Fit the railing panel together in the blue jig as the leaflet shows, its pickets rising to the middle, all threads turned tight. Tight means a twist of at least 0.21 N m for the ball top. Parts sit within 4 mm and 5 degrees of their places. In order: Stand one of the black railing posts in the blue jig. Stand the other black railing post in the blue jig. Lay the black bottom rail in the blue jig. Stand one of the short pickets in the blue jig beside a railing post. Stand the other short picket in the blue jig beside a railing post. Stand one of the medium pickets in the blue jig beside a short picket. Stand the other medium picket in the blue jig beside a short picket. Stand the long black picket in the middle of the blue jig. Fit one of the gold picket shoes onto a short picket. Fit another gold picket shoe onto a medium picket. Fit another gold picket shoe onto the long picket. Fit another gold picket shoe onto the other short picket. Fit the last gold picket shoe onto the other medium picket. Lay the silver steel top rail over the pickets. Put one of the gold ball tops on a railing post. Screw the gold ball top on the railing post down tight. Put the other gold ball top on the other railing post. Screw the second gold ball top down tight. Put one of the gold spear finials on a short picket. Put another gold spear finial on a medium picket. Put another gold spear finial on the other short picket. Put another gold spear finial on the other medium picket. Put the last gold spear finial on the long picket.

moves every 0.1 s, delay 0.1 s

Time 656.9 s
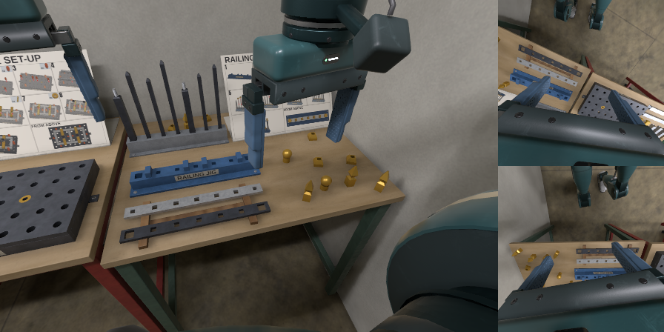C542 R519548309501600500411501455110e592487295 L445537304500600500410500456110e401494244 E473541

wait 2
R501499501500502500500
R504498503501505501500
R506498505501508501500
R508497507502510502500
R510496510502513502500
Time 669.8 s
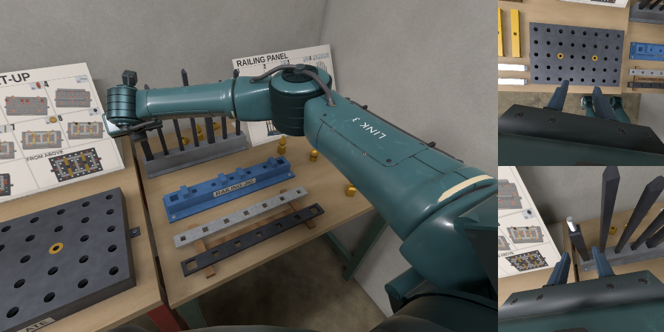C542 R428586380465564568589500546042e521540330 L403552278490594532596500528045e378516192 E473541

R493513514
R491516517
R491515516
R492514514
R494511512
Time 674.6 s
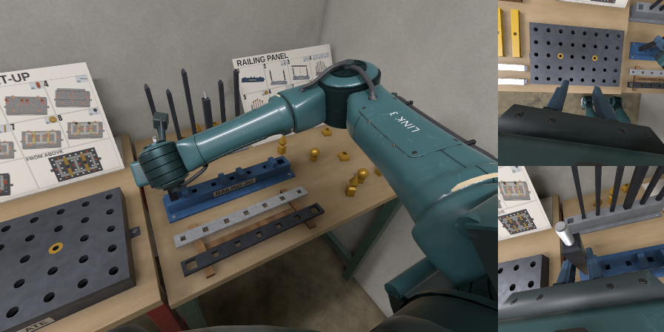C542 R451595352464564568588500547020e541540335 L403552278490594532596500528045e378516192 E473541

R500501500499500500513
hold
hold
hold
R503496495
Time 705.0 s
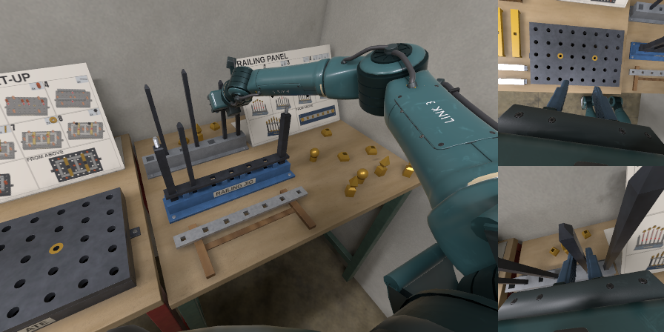C542 R479591418465564568589499546014e555535335 L403553278491594532596500528045e378516192 E473541

hold
hold
hold
R500488500
R500475500e502485498
R500464500
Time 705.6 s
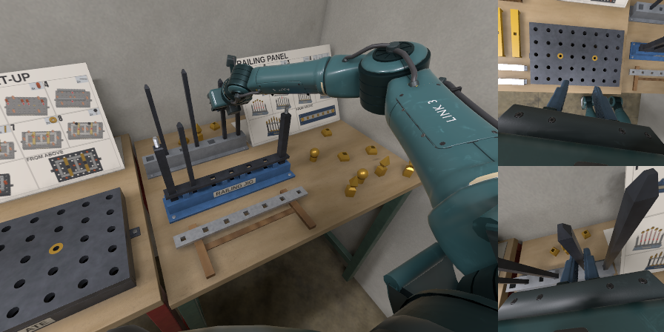C542 R479588417465565568589499546012e556534335 L403553278491594532596500528045e378516192 E473541

R500463499
R502463499
R505466496
R514476485
R524488473
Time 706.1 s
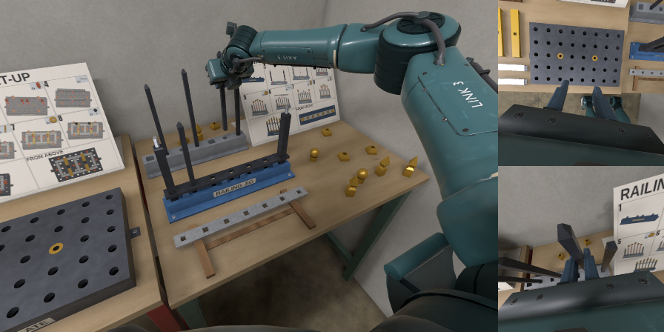C542 R481570416465564568589499546012e558525334 L403553278491594532596500528045e378516192 E473541

R533497467
R536501463e548495485
R536503461e547497482
R535503461
R535503463
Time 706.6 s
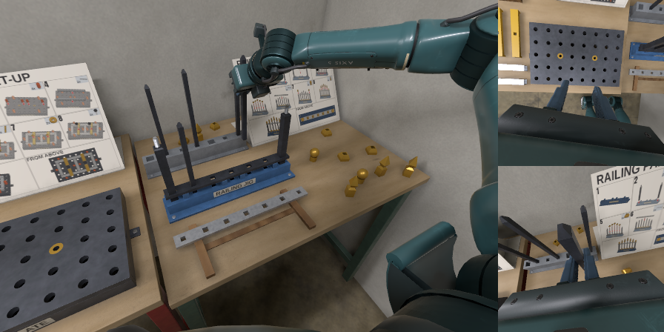C542 R498569398465564568589499546012e582522327 L403553278491594532596500528045e378516192 E473541

R533502465
R526501472
R518501480
R509501490
hold
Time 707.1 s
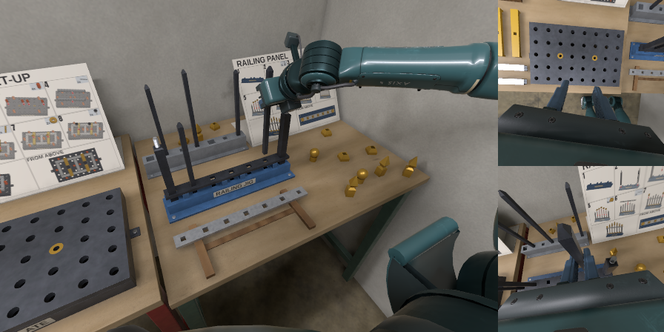C542 R512570383465564568589500546012e600527317 L403553278491594532596500528045e378516192 E473541

hold
R500508500
R500516500
R500517500
R500513499
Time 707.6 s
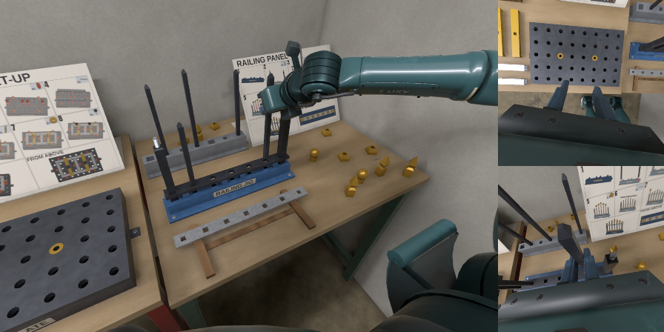C542 R512574383465564568589500546012e601529317 L403553278491594532596500528045e378516192 E473541

R500512499e499501501
R500515500e498502502
R500520500500500499500e497503503
R500525499e496506504
R501524499e498508503
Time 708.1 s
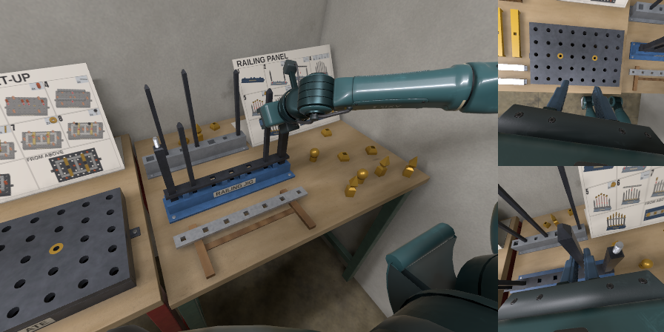C542 R512583383465564568589499546012e600531318 L403553278491594532596500528045e378516192 E473541

R501520500e497505503
R501511500
hold
R500500499500500500500
hold
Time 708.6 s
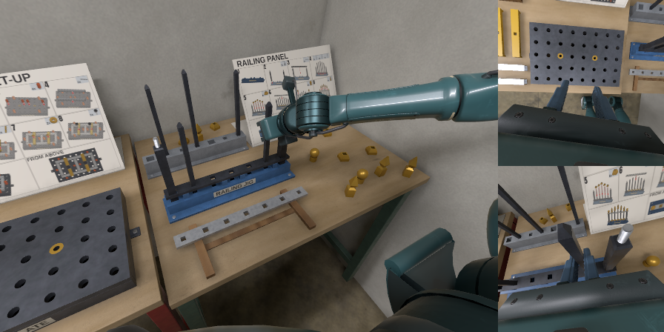C542 R512590383465564568589499546012e599533319 L403553278491594532596500528045e378516192 E473541

R500501500500500500513
hold
hold
hold
R501498499
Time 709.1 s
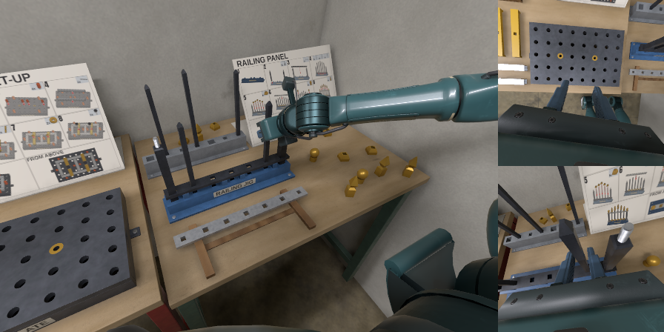C542 R512590383465564568589499546025e599533319 L403553278491594532596500528045e378516192 E473541

R504492492
R508484483500500500513
R511476478
R511469478
R507461486
